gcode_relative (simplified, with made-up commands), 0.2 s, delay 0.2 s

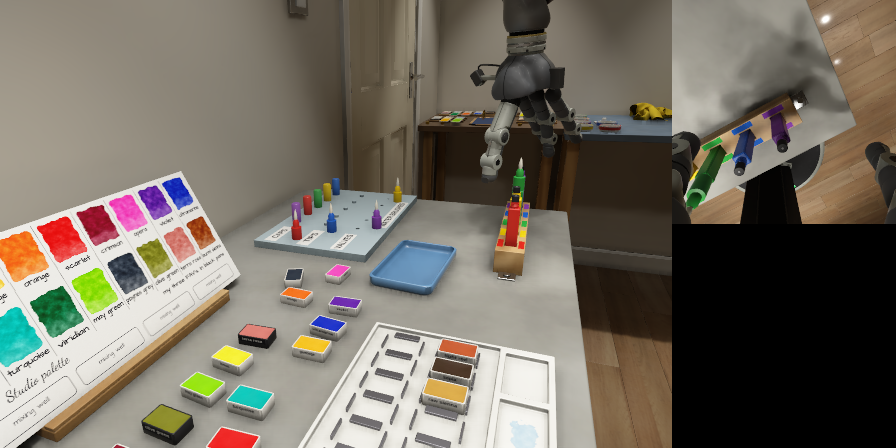R 430 84 127, 1 -10 -100, 15 -98 10, 152, tips 0 -89 176, 30 121 160, 0 87 178, -30 124 157. Base. Camera -135 738 302, 84 -42 -34, -46 -89 -4

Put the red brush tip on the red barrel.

G91 G1 X31.3 Y35.1 Z1.7 A0.2 B0.1 C13.2 S119.8
M100 (thumb) 0.0 3.6 -0.7
M100 (middle) 0.0 -8.0 -0.9
